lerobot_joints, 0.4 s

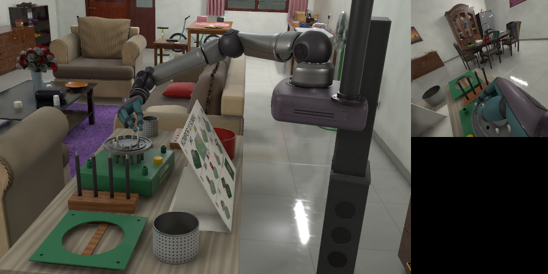R joints 32 94 64 56 -10 68 -42, 589 130 194, -62 50 -60, 62 79 2, 0, tips 15 39 125, 16 56 126, 6 45 64, -10 42 57, -22 42 52. Torso joints 858. Base. Camera -37 1343 666, 29 -89 -35, -95 -31 3
{"j1.pos": 32.4, "j2.pos": 94.2, "j3.pos": 63.7, "j4.pos": 55.6, "j5.pos": -9.8, "j6.pos": 67.7, "j7.pos": -41.8, "grip.pos": 0, "thumb_x.pos": 15.0, "thumb_y.pos": 38.8, "thumb_z.pos": 124.6, "index_x.pos": 16.0, "index_y.pos": 55.8, "index_z.pos": 125.9, "middle_x.pos": 6.4, "middle_y.pos": 45.0, "middle_z.pos": 64.2, "ring_x.pos": -10.1, "ring_y.pos": 42.1, "ring_z.pos": 57.4, "little_x.pos": -21.9, "little_y.pos": 41.6, "little_z.pos": 52.0, "t1.pos": 858.5, "forward.pos": 0.0, "left.pos": 0.0, "turn_left.pos": 0.0}

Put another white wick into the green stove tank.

{"j1.pos": 32.0, "j2.pos": 95.7, "j3.pos": 63.3, "j4.pos": 54.4, "j5.pos": -10.1, "j6.pos": 67.7, "j7.pos": -42.9, "grip.pos": 0, "thumb_x.pos": 16.1, "thumb_y.pos": 47.8, "thumb_z.pos": 121.9, "index_x.pos": 17.6, "index_y.pos": 47.6, "index_z.pos": 122.9, "middle_x.pos": 6.4, "middle_y.pos": 45.0, "middle_z.pos": 64.0, "ring_x.pos": -10.4, "ring_y.pos": 41.5, "ring_z.pos": 58.0, "little_x.pos": -21.4, "little_y.pos": 41.1, "little_z.pos": 52.5, "t1.pos": 858.4, "forward.pos": 0.0, "left.pos": -0.1, "turn_left.pos": 0.0}
